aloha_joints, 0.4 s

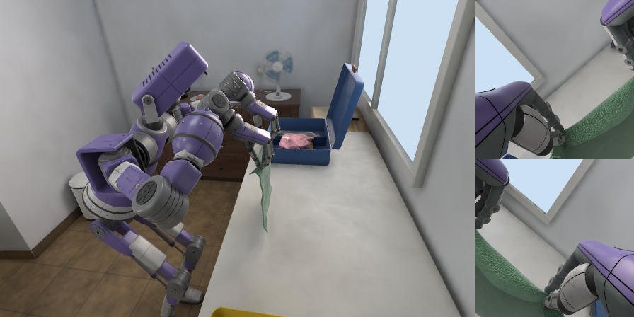R joints 128 42 -61 119 69 -99 61, 506 -97 270, 11 0 -99, 98 16 11, 0, tips 15 37 125, 21 52 126, 2 50 125, -12 47 121. L joints 131 37 -66 118 68 -100 67, 505 70 270, 11 1 -99, -99 12 -11, 0, tips 19 -43 123, 21 -56 126, 4 -49 123, -12 -48 122. Torso joints 340. Base. Camera 631 -801 690, -24 84 -49, 97 23 -7
[2.290, 0.646, -1.152, 2.068, 1.185, -1.742, 1.173, 0.00, 0.019, -0.043, 0.123, 0.021, -0.056, 0.126, 0.004, -0.049, 0.123, -0.012, -0.048, 0.122, 2.227, 0.725, -1.071, 2.083, 1.198, -1.728, 1.065, 0.00, 0.015, 0.037, 0.125, 0.021, 0.052, 0.126, 0.002, 0.050, 0.125, -0.012, 0.047, 0.121, 0.340, 0.000, 0.000, 0.000]

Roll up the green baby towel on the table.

[2.279, 0.655, -1.153, 2.098, 1.181, -1.745, 1.192, 0.00, 0.020, -0.074, 0.106, 0.019, -0.034, 0.115, 0.004, -0.044, 0.120, -0.012, -0.048, 0.122, 2.215, 0.735, -1.072, 2.111, 1.193, -1.728, 1.081, 0.00, 0.020, 0.078, 0.104, 0.018, 0.027, 0.114, 0.005, 0.040, 0.119, -0.012, 0.047, 0.121, 0.340, 0.000, 0.000, 0.000]
